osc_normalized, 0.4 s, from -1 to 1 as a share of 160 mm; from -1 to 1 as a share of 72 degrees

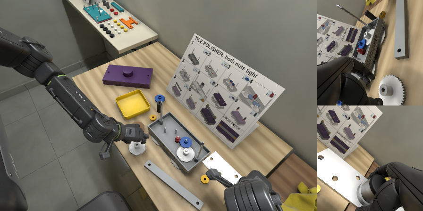R 472 -262 197, -1 3 -100, 100 0 -1, 50, tips 13 8 105, 20 71 106, 5 71 105, -8 36 47, -18 35 42. L 356 89 59, 14 23 -96, -86 50 0, 36, tips 12 -15 104, 20 -63 106, 5 -64 105, -9 -34 54, -18 -33 49. Base. Camera 213 -239 724, 38 49 -79, 80 -60 0

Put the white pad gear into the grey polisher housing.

[0.000, 0.000, 0.000, 0.000, 0.000, 0.000, 0.12, 0.000, 0.000, 0.000, 0.000, 0.000, 0.000, 0.000, 0.000, 0.000, 0.000, 0.000, 0.000, 0.000, 0.000, 0.000, -0.005, 0.007, -0.011, 0.000, 0.000, 0.000, 0.11, 0.000, 0.000, 0.000, 0.000, 0.000, 0.000, 0.000, 0.000, 0.000, 0.000, 0.007, 0.011, 0.000, 0.000, 0.000, 0.000, 0.000, 0.000]
